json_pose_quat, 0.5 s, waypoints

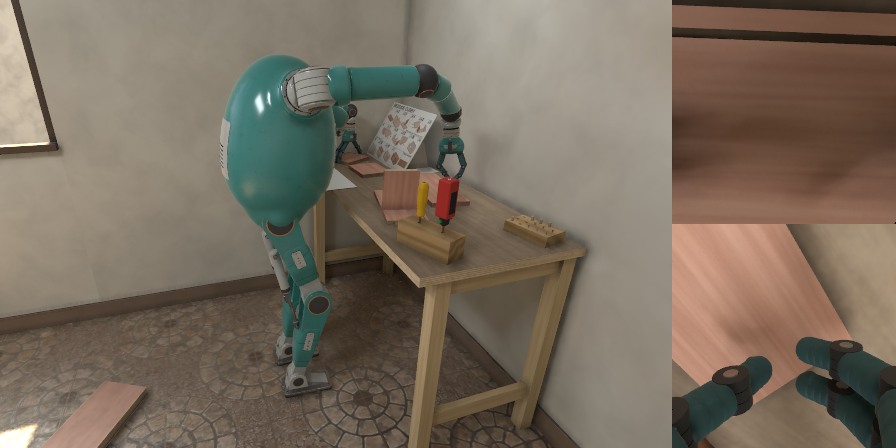R 589 -97 859, 9 -10 -99, 76 -64 13, 13, tips 0 -16 145, 12 15 146, -12 14 146. L 420 560 771, -1 0 -100, 88 47 0, 126, tips 0 89 137, 12 -86 139, -12 -86 139. Base. Camera -294 -1368 1325, 29 87 -41, 95 -32 1
{"right": {"position": [0.589, -0.097, 0.859], "rotation": [0.063, 0.905, 0.421, 0.021], "gripper": 0.013, "thumb": [0.000, -0.016, 0.145], "index": [0.012, 0.015, 0.146], "middle": [-0.012, 0.014, 0.146]}, "left": {"position": [0.420, 0.560, 0.771], "rotation": [0.003, -0.516, -0.857, 0.000], "gripper": 0.126, "thumb": [0.000, 0.089, 0.137], "index": [0.012, -0.086, 0.139], "middle": [-0.012, -0.086, 0.139]}, "base": [0.000, 0.000, 0.000]}

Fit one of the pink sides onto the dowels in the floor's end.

{"right": {"gripper": 0.014}, "left": {"position": [0.404, 0.565, 0.768], "rotation": [0.007, -0.647, -0.762, 0.002], "thumb": [0.000, 0.077, 0.143], "index": [0.012, -0.077, 0.143], "middle": [-0.012, -0.076, 0.144]}}
